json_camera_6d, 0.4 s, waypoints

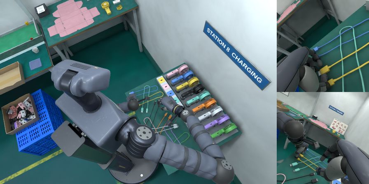R 136 85 1111, -29 21 93, -52 -85 3, 7, tips 15 30 125, 15 63 125, 6 43 75, -10 40 67, -22 39 59. L -15 76 1349, 20 42 88, 35 81 -47, 12, tips 18 -28 105, 18 -66 108, 6 -43 74, -10 -40 66, -22 -39 60. Base. Camera 1224, -14 -45 -88
{"right": {"position": [0.136, 0.085, 1.111], "rotation": [-0.803, 0.477, -0.357, -0.521, -0.853, 0.034], "gripper": 0.007, "thumb": [0.015, 0.030, 0.125], "index": [0.015, 0.063, 0.125], "middle": [0.006, 0.043, 0.075], "ring": [-0.010, 0.040, 0.067], "little": [-0.022, 0.039, 0.059]}, "left": {"position": [-0.015, 0.076, 1.349], "rotation": [0.915, -0.403, -0.011, 0.352, 0.812, -0.466], "gripper": 0.012, "thumb": [0.018, -0.028, 0.105], "index": [0.018, -0.066, 0.108], "middle": [0.006, -0.043, 0.074], "ring": [-0.010, -0.040, 0.066], "little": [-0.022, -0.039, 0.060]}, "base": [0.000, 0.000, 0.000]}

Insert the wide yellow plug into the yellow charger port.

{"right": {"position": [0.136, 0.085, 1.112], "rotation": [-0.803, 0.477, -0.357, -0.521, -0.853, 0.034], "gripper": 0.008, "thumb": [0.015, 0.031, 0.125], "index": [0.015, 0.063, 0.125], "middle": [0.006, 0.043, 0.075], "ring": [-0.010, 0.040, 0.066], "little": [-0.021, 0.038, 0.060]}, "left": {"position": [-0.016, 0.078, 1.351], "rotation": [0.917, -0.400, -0.007, 0.352, 0.815, -0.461], "gripper": 0.004, "thumb": [0.018, -0.032, 0.106], "index": [0.019, -0.059, 0.108], "middle": [0.006, -0.043, 0.075], "ring": [-0.010, -0.040, 0.067], "little": [-0.021, -0.039, 0.060]}, "base": [0.000, 0.000, 0.000]}
